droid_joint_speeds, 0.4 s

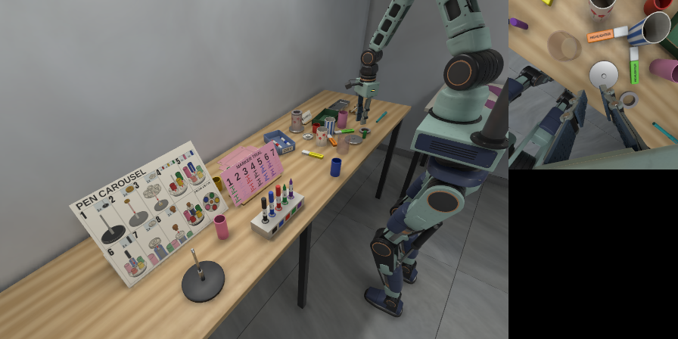R joints 29 31 11 128 -16 22 -59, 379 -124 903, -1 0 -100, 81 -58 0, 28. Torso joints 431. Base. Camera -34 1035 1491, 57 -57 -60, -74 -66 -8

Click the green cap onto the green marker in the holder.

[0.28, 0.31, -0.08, -0.22, -0.07, -0.10, -0.21, 0.79, 0.000, 0.000, 0.000, 0.000]
